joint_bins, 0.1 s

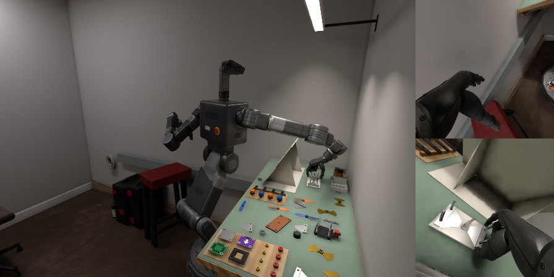R joints 73 54 -97 60 126 -83 -121, 425 -376 883, 0 0 -100, -48 88 0, 37, tips 16 12 125, 15 83 125, 6 44 66, -10 41 59, -22 40 54. L joints -49 6 93 124 89 -95 -50, -6 507 985, 0 0 -100, -100 0 0, 96, tips 15 12 123, 21 -106 124, 4 -106 125, -13 -107 122, -28 -104 102. Torso joints 381. Base. Camera -849 -1073 1463, 54 80 -25, 83 -56 0

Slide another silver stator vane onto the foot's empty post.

128 128 128 128 128 128 128 56 128 128 128 128 128 128 128 128 128 128 128 128 128 128 128 128 128 128 128 128 128 128 255 128 128 128 128 128 128 128 128 128 128 128 128 128 128 128 128 128 128 128
